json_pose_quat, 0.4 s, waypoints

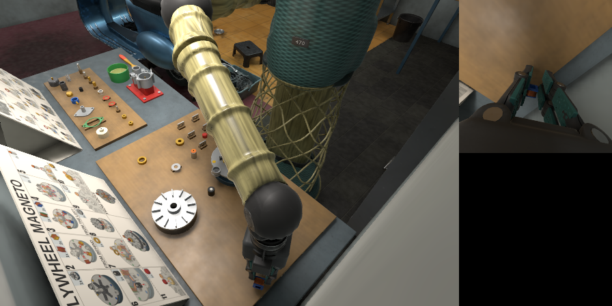R 888 185 64, -1 5 -100, -20 98 5, 21. Base. Camera 1115 208 655, -60 -30 -74, -48 88 3
{"arm": {"position": [0.888, 0.185, 0.064], "rotation": [0.001, 0.099, -0.995, -0.027], "gripper": 0.021}, "base": [0.000, 0.000, 0.000]}

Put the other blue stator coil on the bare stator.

{"arm": {"position": [0.759, 0.103, 0.119], "rotation": [0.000, 0.095, -0.995, -0.015], "gripper": 0.000}}
